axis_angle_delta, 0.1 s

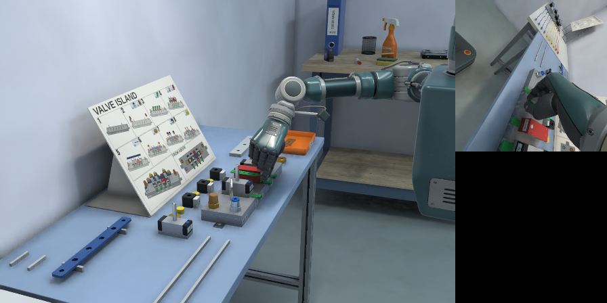R 484 -215 73, 21 1 -98, -5 100 0, 0, tips 16 37 123, 16 57 125, 6 44 66, -10 42 59, -22 41 54. Base. Camera 52 859 556, 42 -84 -34, -89 -45 -1

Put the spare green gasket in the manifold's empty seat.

position: 0.1 0.0 -0.8; rotation: -0.12 -0.99 0.05 0.1; thumb: 0.0 0.3 -0.1; index: 0.0 -0.3 -0.1; middle: 0.0 0.0 0.1; ring: 0.0 -0.1 0.1; little: 0.1 0.0 0.0
base: 0.0 0.0 0.0
